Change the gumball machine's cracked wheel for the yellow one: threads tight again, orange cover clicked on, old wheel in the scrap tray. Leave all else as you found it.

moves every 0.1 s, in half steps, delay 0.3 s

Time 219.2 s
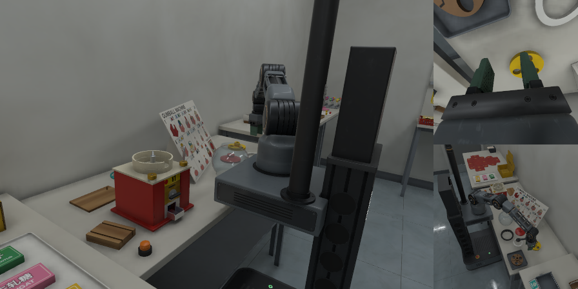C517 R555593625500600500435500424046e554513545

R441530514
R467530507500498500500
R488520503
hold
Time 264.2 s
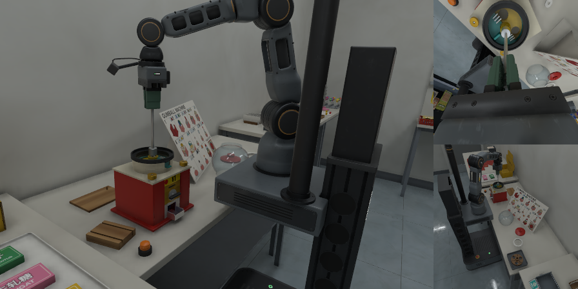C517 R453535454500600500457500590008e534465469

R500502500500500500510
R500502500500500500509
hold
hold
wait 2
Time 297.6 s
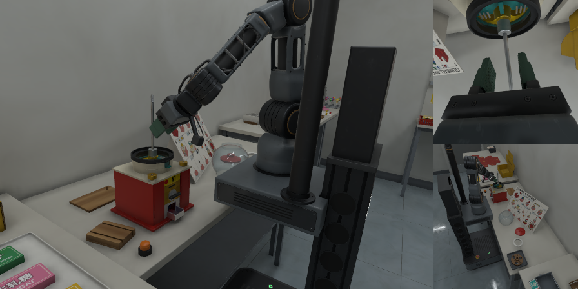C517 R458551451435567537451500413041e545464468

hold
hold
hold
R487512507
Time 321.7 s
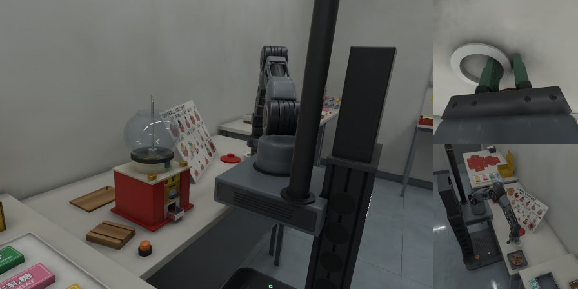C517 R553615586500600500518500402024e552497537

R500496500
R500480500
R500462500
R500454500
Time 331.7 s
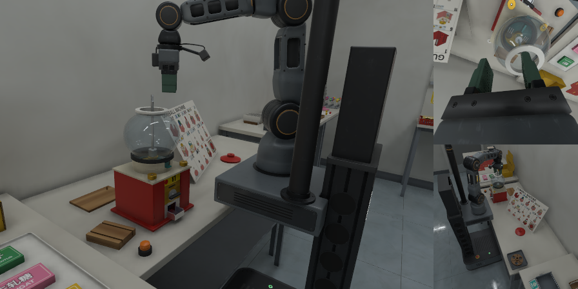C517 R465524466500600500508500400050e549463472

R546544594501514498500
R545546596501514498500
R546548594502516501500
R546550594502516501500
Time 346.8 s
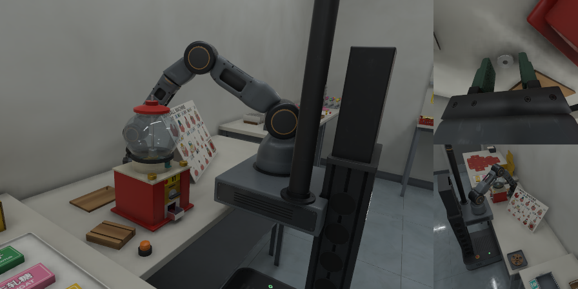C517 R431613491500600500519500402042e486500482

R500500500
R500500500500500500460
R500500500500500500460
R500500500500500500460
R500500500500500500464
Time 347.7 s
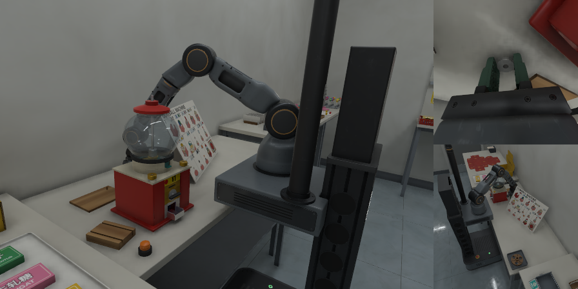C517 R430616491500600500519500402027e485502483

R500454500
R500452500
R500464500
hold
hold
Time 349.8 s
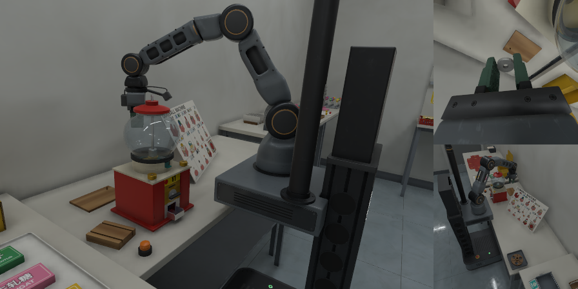C517 R434553486499600500519500402027e511475477

R528408451501502498500
R534416440
R541432431
R547448423
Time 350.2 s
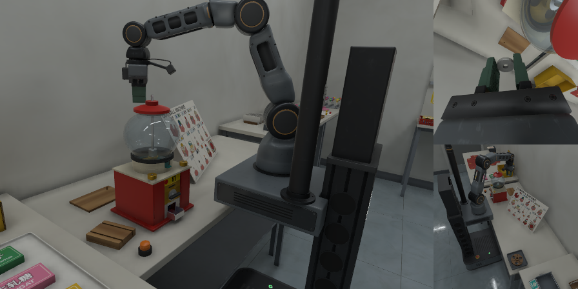C517 R438532479499600500519500402027e520470474

R547476420
R543500425
R531520448
R517526475
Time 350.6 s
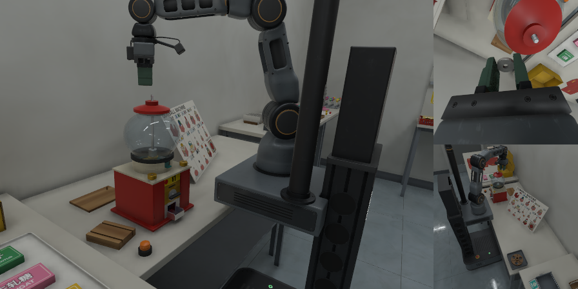C517 R447519463500600501518501402027e530466471

R506520492
hold
hold
hold
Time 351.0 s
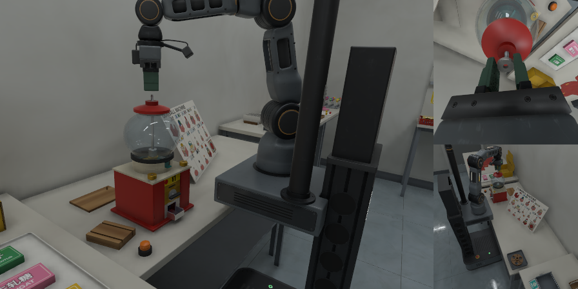C517 R453523454500600500518500402027e535465469

R497502500
R497504500
R500508500
R502514501
R500518500
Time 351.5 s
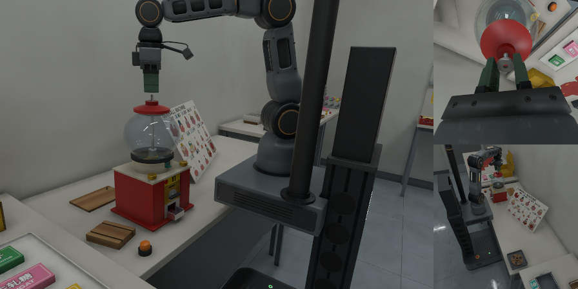C517 R453523454500600500518500402027e535465469

R500520500
R500526500
R500520500
R500512500
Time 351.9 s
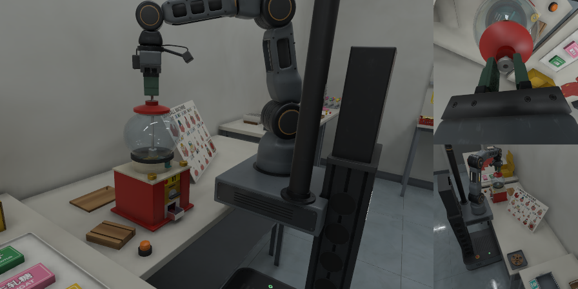C517 R453526454500600500518500402027e535465469

hold
hold
hold
R500500500500500500515
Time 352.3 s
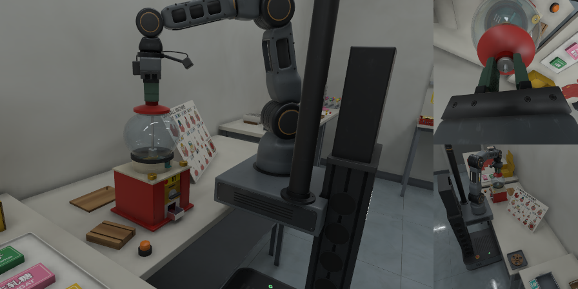C517 R453529454500600500518500402027e534465469

hold
hold
hold
hold
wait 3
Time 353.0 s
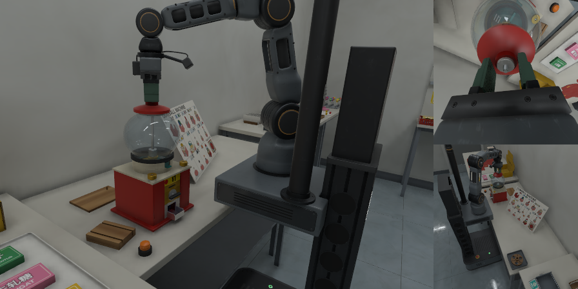C517 R453529454500600500518500402042e535465469

R499478502
R498456499500500500506
R501450488
R504460472
R506482444
R508506418
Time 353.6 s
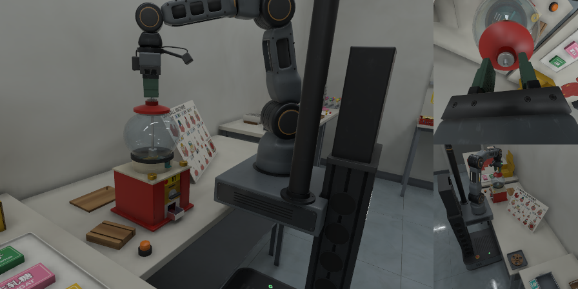C517 R453525454500600500518500402042e535465469

R508530405
R509548408
R509564413
R509574421
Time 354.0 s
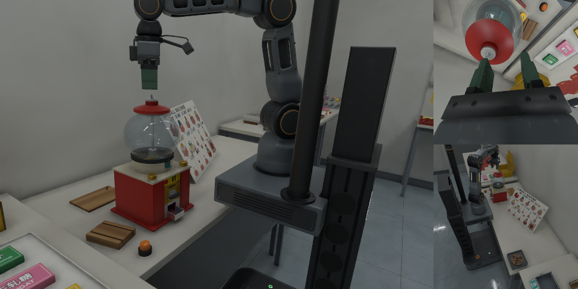C517 R454520443500600500518500402048e534465467

R508584428
R508588435
R506592444
R505598451
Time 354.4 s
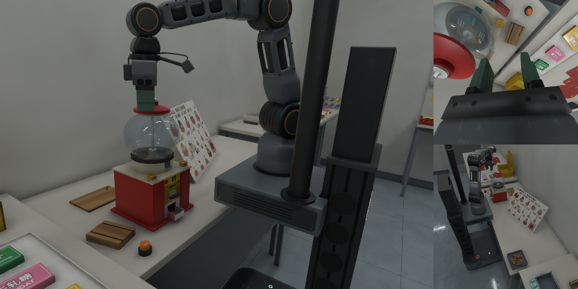C517 R456533424500600500518500402048e529467461

R505602458499498502500
R505602464
R505604471
R503604477
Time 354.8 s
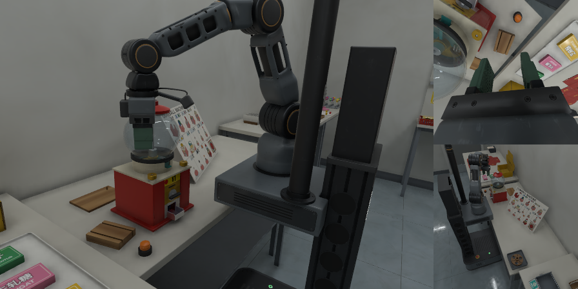C517 R457552411500600500518500402048e523471454

R504606482
R504606485
R503604490
R499596494
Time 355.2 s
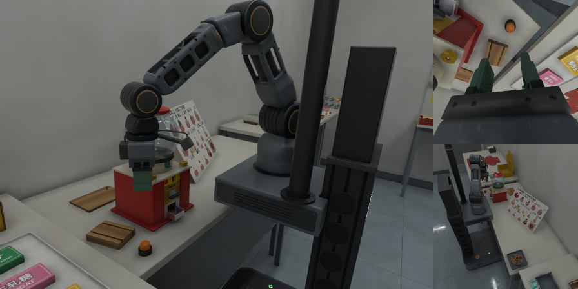C517 R458574405500600500519500402048e515478445

R500576497
R500552500
R502524501
R502508501
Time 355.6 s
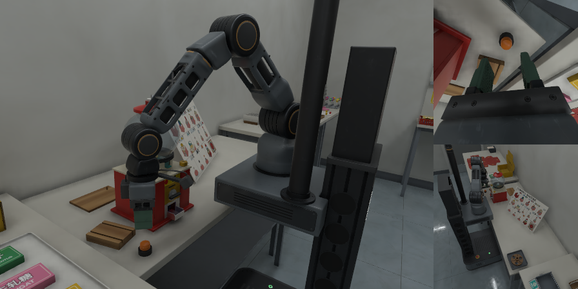C517 R458596402500600500519500402048e506487438

hold
hold
R498518499
R498538499
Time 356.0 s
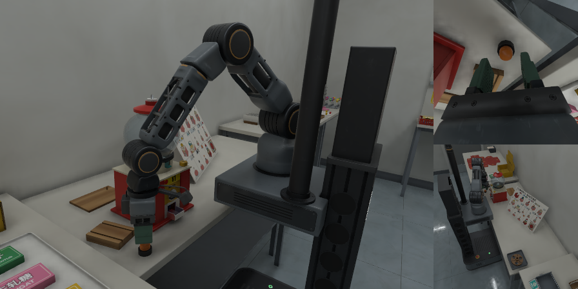C517 R458604402500600500519500402048e503491436

R500548500
R500542500
R500534500
R500526500
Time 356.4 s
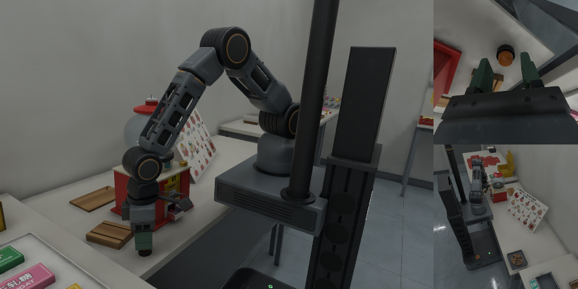C517 R458609402500600500519500402048e502494435

R502514501
hold
R500500500
R500500500500500500460
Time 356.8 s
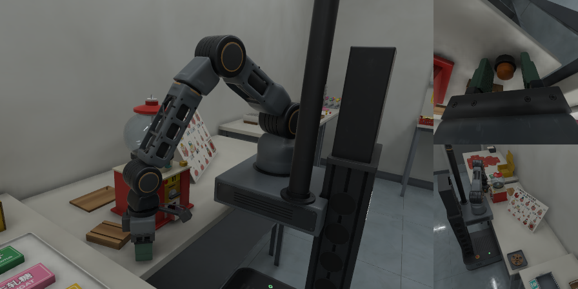C517 R458616402500600500519500402048e499498433

R500500500500500500460
R499500502500500500460
R499500502500500500460
R500500500500500500464
hold
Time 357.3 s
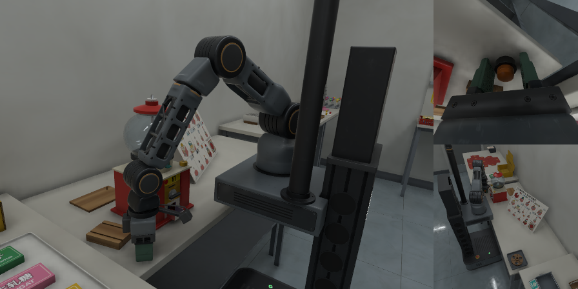C517 R458616402500600500519500402041e499499433

R500496500
R500480500
R500462500
R500454500
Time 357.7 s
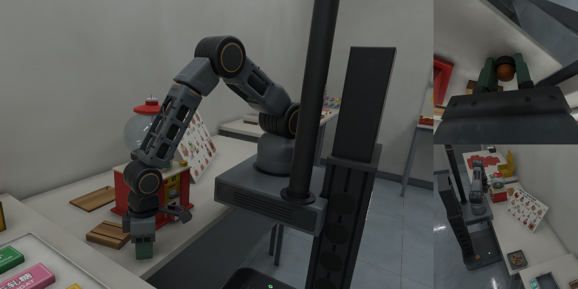C517 R458616402500600500519500402031e499499433

R500456500
R500472500
hold
hold
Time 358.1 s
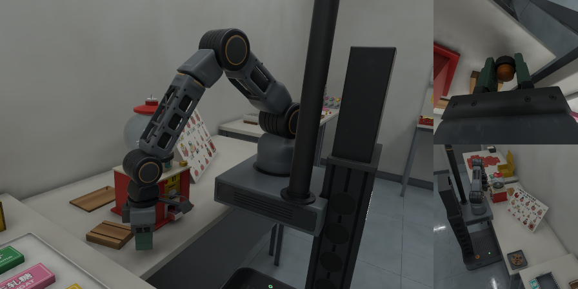C517 R458608402500600500519500402031e501495434

hold
R500476500500498500500
R499448502500496500500
R499420504500490500500
R499404507501486498500
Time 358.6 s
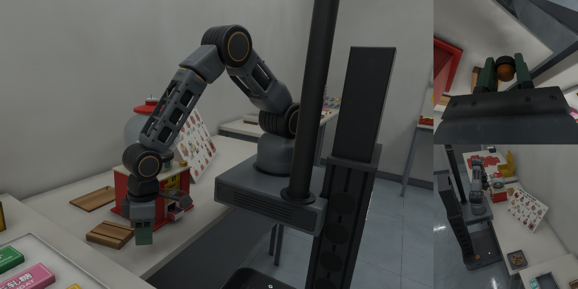C517 R458606402500600500519500402031e503493435

R497392510501486498500
R496390515500486500500
R497388520500484500500
R498390526500484500500
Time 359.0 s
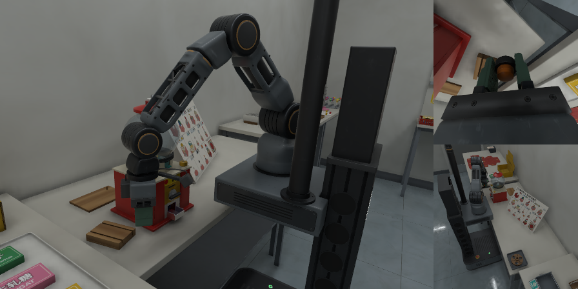C517 R458591403500600500526500403031e508484440

R497392530500484500500
R495396536501484498500
R494398543501484498500
R495402549500484500500
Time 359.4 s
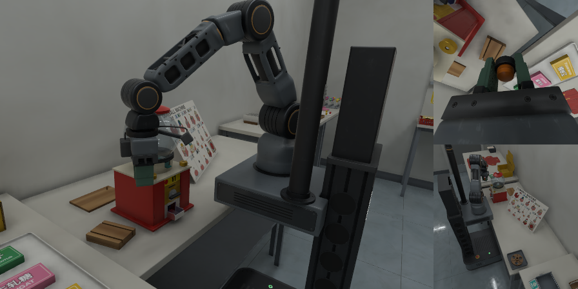C517 R457567407500600500536500407031e518475449

R496406558500484500500
R494410563500486500500
R490414571501486498500
R491422579501484498500
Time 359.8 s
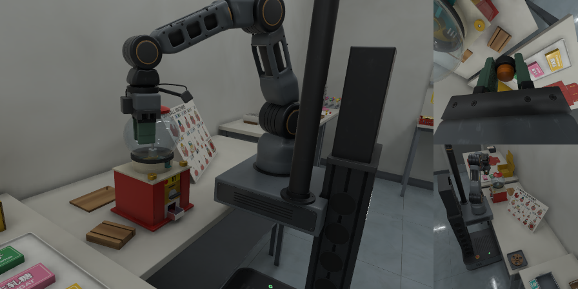C517 R456545416500600500547500412031e526469457

R490432588500484500500
R490446594500484500500
R490466594502488501500
R492488585502490501500
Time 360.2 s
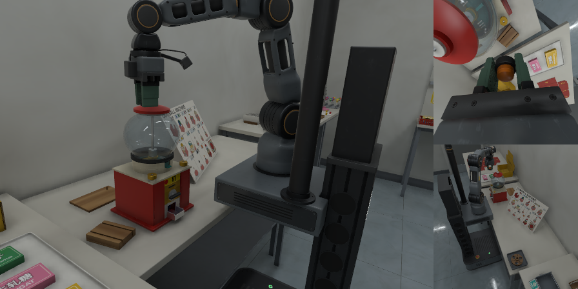C517 R455527431500600500557499418031e532466464

R496512558
R496526528
R498522509
hold
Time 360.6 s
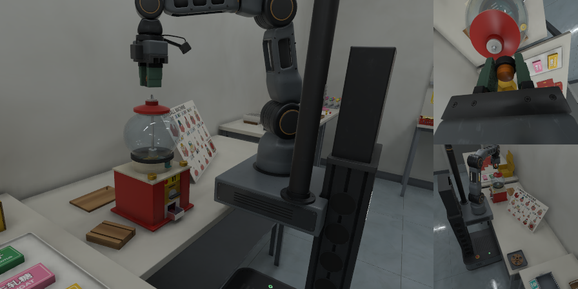C517 R453519450500600500565500424031e536465469

R500500500500500500500
hold
hold
R500502500
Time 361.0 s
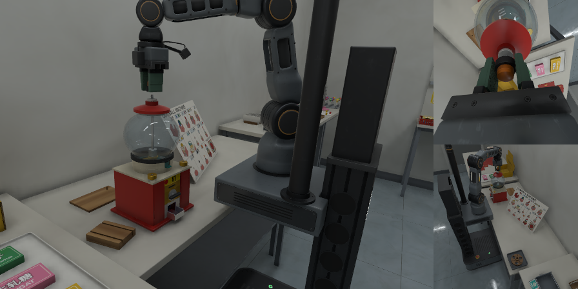C517 R453523454500600500565500424031e536465469

R500504500
R500508500
R500512500
R500516500
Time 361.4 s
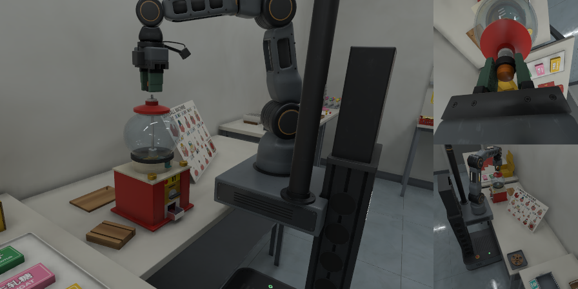C517 R453523454500600500565500424031e536465469

R500516500
R500510500
hold
hold
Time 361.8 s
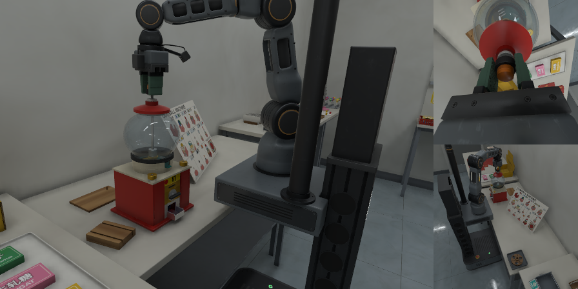C517 R453525454500600500565500424031e535465469

hold
R500500500
hold
R500502500
